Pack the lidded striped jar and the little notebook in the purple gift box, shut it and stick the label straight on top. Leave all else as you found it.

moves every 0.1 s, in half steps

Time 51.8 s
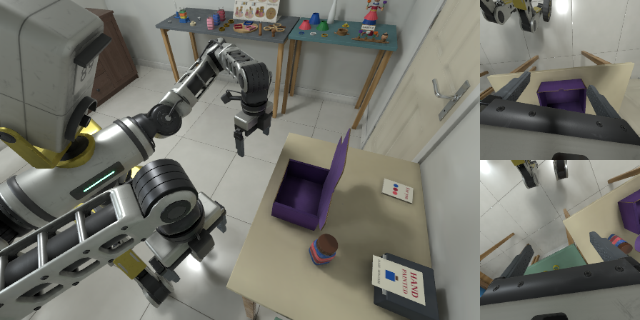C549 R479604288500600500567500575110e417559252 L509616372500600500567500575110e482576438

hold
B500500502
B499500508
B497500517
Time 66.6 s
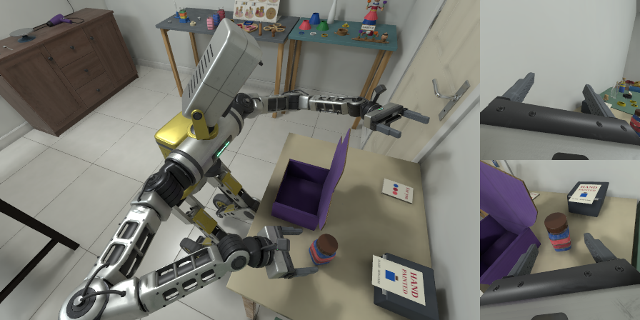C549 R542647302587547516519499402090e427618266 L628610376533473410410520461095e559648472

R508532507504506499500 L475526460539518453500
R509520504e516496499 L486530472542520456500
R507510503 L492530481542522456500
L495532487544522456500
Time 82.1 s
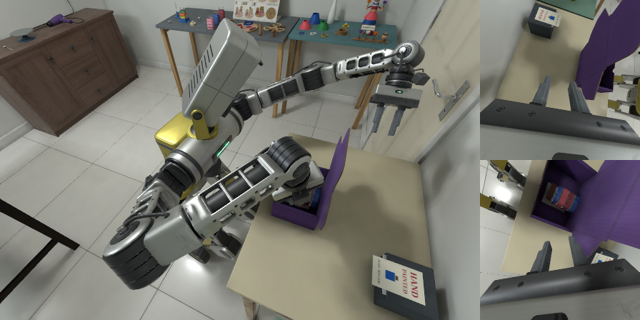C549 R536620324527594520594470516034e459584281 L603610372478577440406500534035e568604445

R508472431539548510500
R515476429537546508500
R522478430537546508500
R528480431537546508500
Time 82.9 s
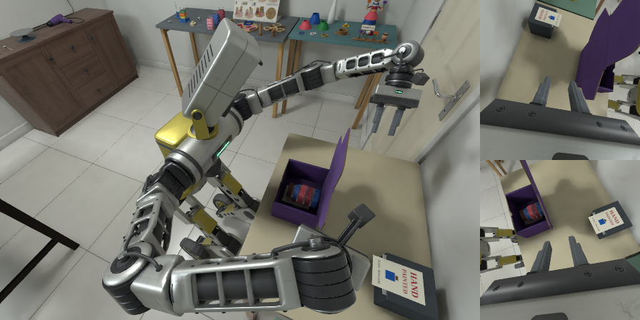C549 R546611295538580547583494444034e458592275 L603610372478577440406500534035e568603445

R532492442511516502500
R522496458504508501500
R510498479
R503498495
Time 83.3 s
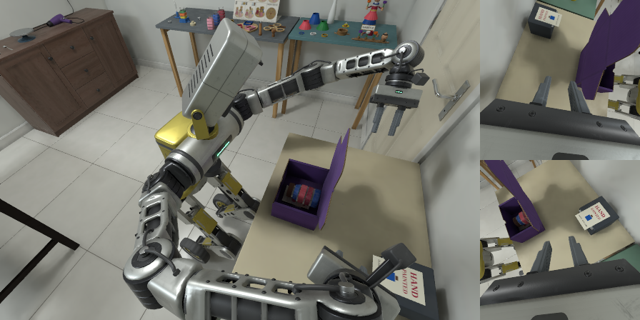C549 R552610283541577549576501435034e465593277 L603610372478577440406500534035e568603445

hold
hold
R500500500 B499500501
B491500505
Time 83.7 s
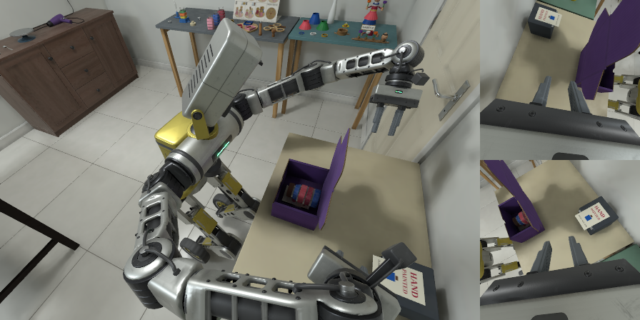C549 R552610284541577549576500435034e465593277 L603610372478577440406500534035e567603445

B476500513
B461499521
R497496505 B450499526
L498498502 B447499528
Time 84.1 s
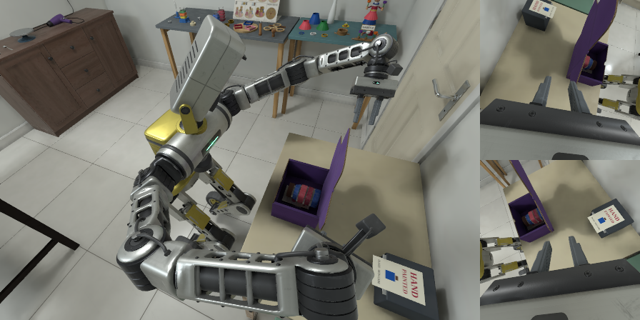C549 R546610294539577551579500439034e458593284 L594610384481577439405500530035e551603458

B451499526
B461499521
B477499513
L503502495
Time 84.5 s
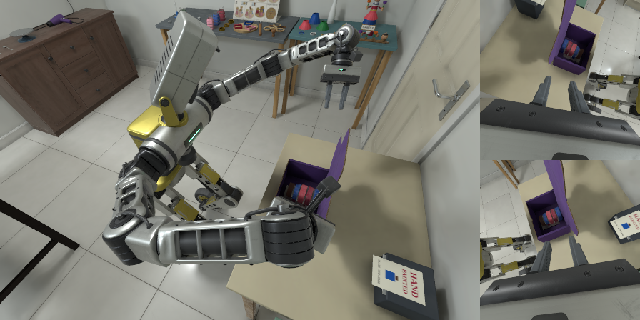C549 R535609310535577553583500445034e450593293 L576609405486577438403500523035e532603473

hold
hold
L498500502
hold
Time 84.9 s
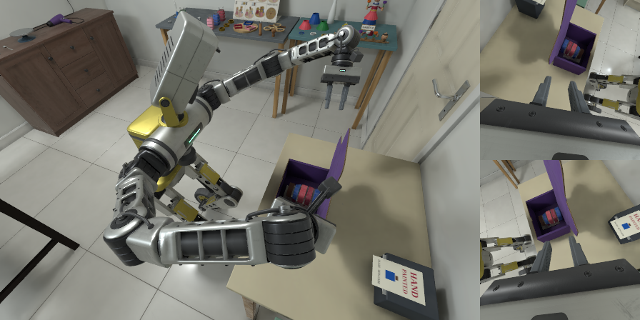C549 R536610310535577553583500445034e450593292 L577610404485577438403500523035e532603472

hold
R518518490 L509518477
R535538482 L519536455
R547550480 L526550439500500500500
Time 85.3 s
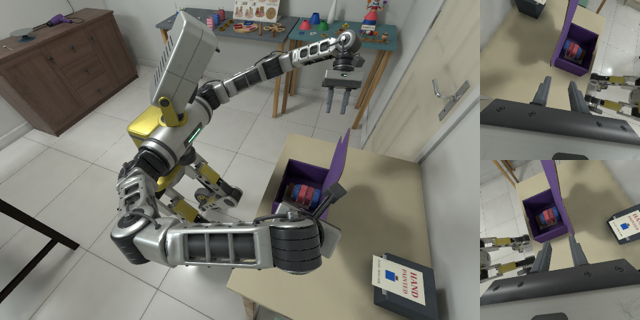C549 R540613308535577553584500445034e454595293 L579613399485577438403500523035e533605469

R546546484 L526546439
R537536490 L520536453
R525526495 L514526468
R512512497 L507512484
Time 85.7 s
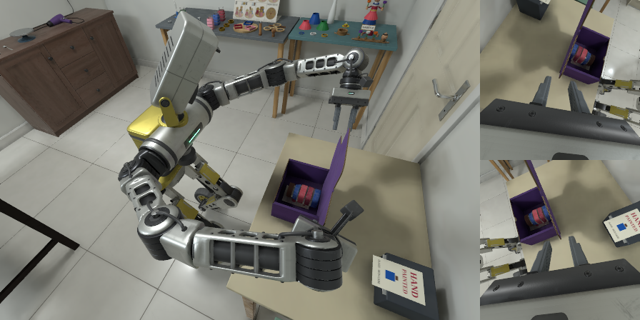C549 R548622305535577554584500445034e462599297 L583622389485577438403500523035e536607460

hold
R500500500
R500500500502498500500
hold
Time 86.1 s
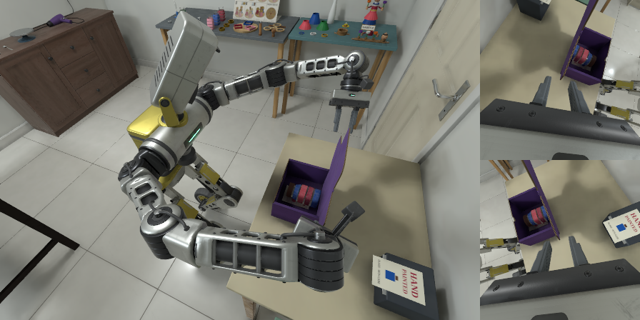C549 R548622305535577554584500445034e463600297 L583622388485577438403500523035e536607459

R500500500500500500500
hold
hold
R505518515500496500496 L493518487498504500496
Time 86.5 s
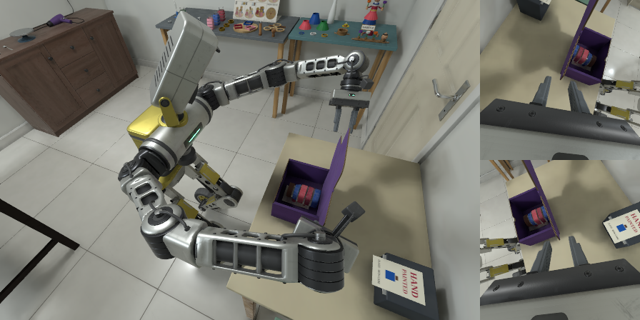C549 R548622305535577554584500445034e463600297 L583622388486577438403500523035e536607459

R511536530500490500500 L484536473498510500500
R514546538500484500500 L482548465500516500500
R514544536500478500500 L482544465500520500500
R510536528500480500500 L486534472500518500500
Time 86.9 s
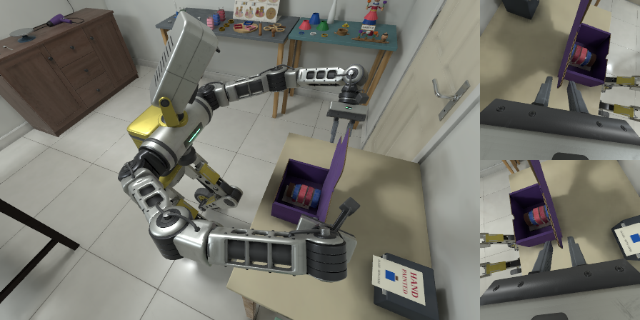C549 R551631312529577558589500455030e466604298 L580631381479576439406500533031e537612456

R506524519500486500500 L490522484500514500500
L494508493
R500502502
hold
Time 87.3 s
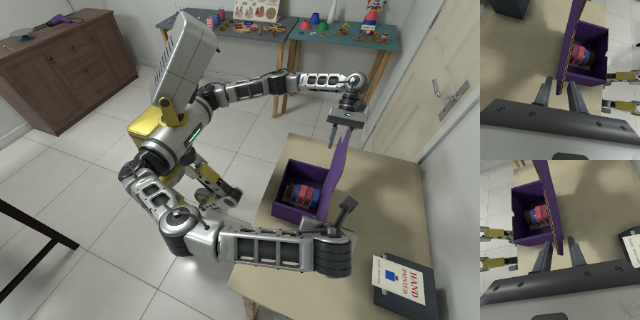C549 R551634315525577559592500461030e469605300 L578633379475576440408500539031e537613454

R500500500500500500477 L500500500500500500477
hold
hold
hold
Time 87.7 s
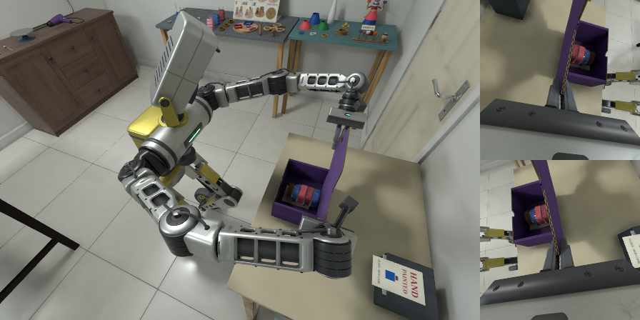C549 R551634315525577559592500461005e469605300 L578633379475576440408500539005e537613454

hold
hold
R500500500500500500497 L500500500500500500497
hold
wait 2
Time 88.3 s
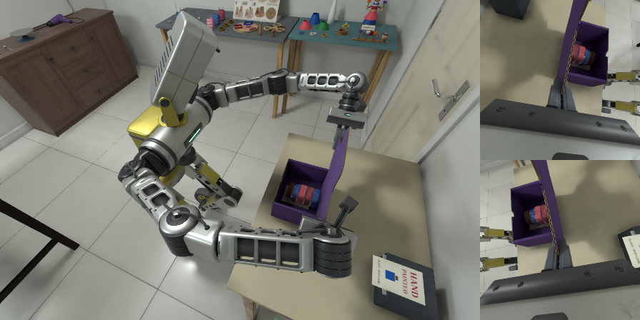C549 R551634315525577559592500461002e469605300 L578633379475576440408500539002e537613454

R498498500500504500500 L498500502500496500500
R495498503500512500507 L495500503500488500507
R489498504500524500500 L489500504500476500500
R485498507500536500500e432478459 L485500505502464500500
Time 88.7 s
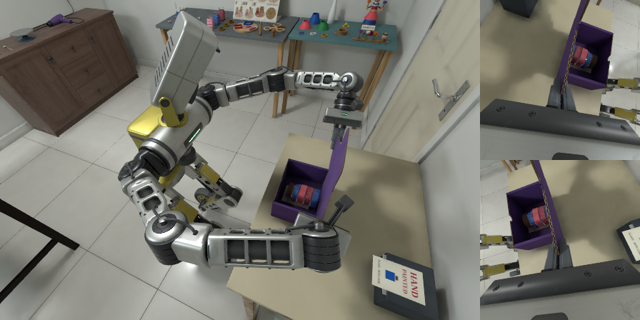C549 R550634316532577555586500450002e463604295 L577634380483576438404500526003e537614460

R482498512500548500500e422470462 L478500505500452500500
R479498517500556500500e422466470 L474500504500444500500
R480498521500560500500e429460485 L471500500500440502500
R482500522502562502500 L471500498502440502500
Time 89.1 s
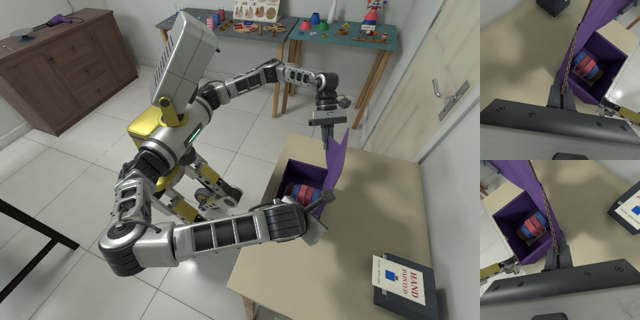C549 R546634319553576537558499419003e447597289 L572634380510576436401500485003e534612475

R485500526500562502500 L472500494502440502500
R487500525500560502500 L474500491500440502500e487458505
R491500526500560502500e492448530 L473500487500438502500
R494500528500560502500e511464530 L474500485500438502500
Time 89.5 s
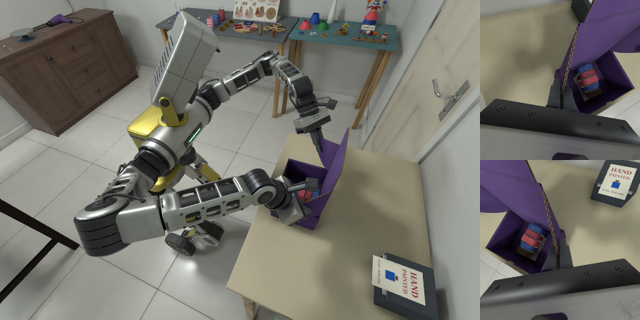C549 R543633325564576510516500401003e441585294 L566633378537576447418500442003e531604478

R498500529500560502500e526472533 L478500482500440500500
R502500530500560500500e538468545 L481500479500440500500
R506500527502558500500 L485500479500444500500
R505500523502550500500 L488500480500450500500
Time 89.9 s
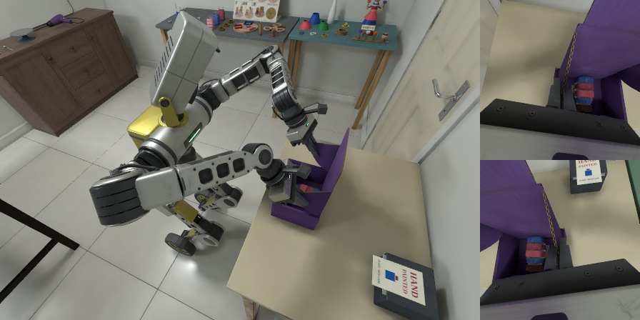C549 R544634331562576482473500404003e447577303 L562633374556576468450500413003e530595465

R506500517500538502500 L490500484500462500500
R504500511500526502500 L494500489500474500500
R502502508499516496500 L494502493497486497500
R495504507496506489500e503504497 L494506499494494489500
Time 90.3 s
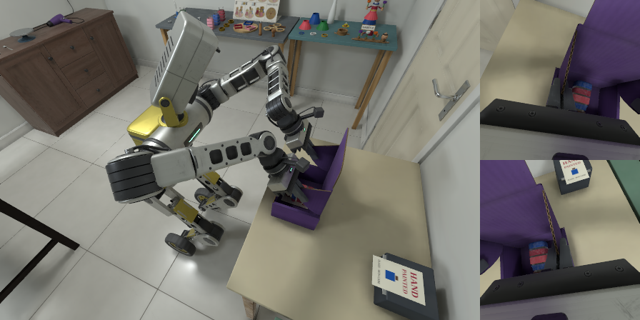C549 R545634333559576472457500410003e453573312 L561634372561576478465500406003e529591456

R489510506491502479500 L491512504491498479500
R485520505487500468500e499512484 L485520505487500468500
R483524506483500461500e508520482 L483524508483500461500
R485526505481500459500 L485528507482500457500
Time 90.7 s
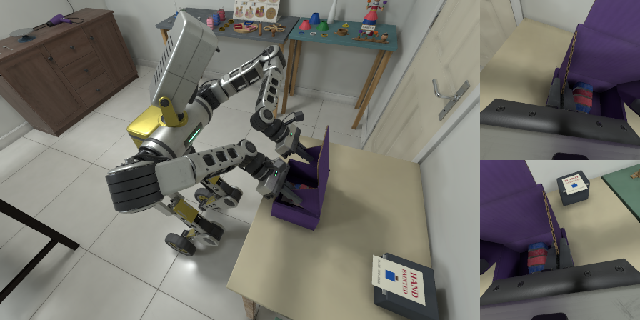C549 R541638334576554464457501410003e453576308 L558638373579554470466498406003e530592458

R489524504484500465500 L487524505484500463500
R493518504490500473500 L491518504488500474500
R497510503495502485500 L494510501493500485500
hold
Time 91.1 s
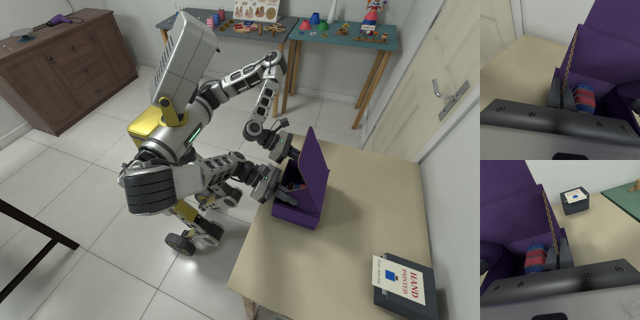C549 R540641335584537461457503410003e458579309 L556641374587537467465497406003e532595456

hold
R500500500
hold
L500500500500500500528
L498498500
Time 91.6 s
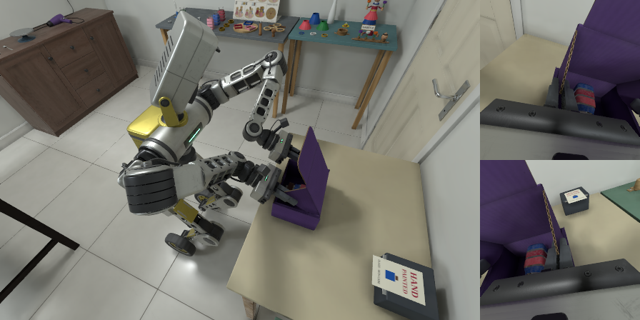C549 R540641335584538461457503410003e458579309 L556641374587538467465498406023e532596456

L491490504500500502500
L479476509501500506500
L466460513504500509540
L453444518506502511540e474458522
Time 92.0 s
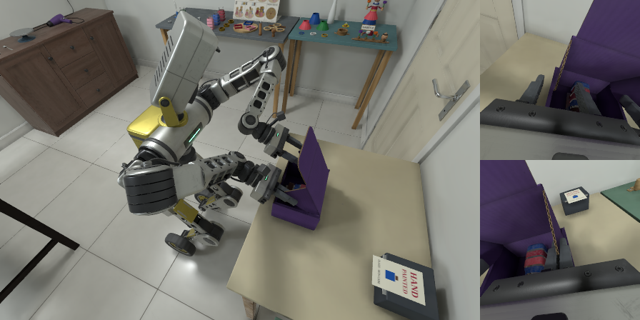C549 R540641335584538461457503410003e458579309 L550635376584543467465498406071e530592458

L456430514510508508522e472456533
L472422504513520503500e472466543
L492424491520534498500e478480552
L508430482527546492500e483492553
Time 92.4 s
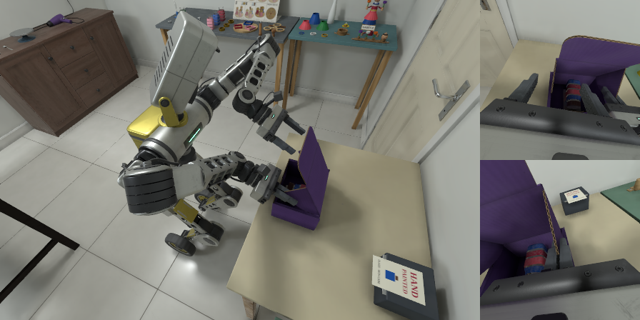C549 R540641335584538461457503410003e458579309 L545621376578547460452506412082e524585466

L515434476528552490500
L513434477528554490500
L509436476530556489500
L507436474530556489500
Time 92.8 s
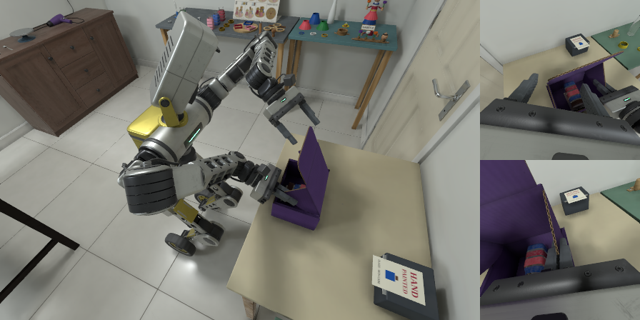C549 R540641335584538461457503410003e458579309 L548605371560554441421529446082e522585474

L506438472530556489500
L508442470530556487500
L513450465530556487500
L520460461530556489500
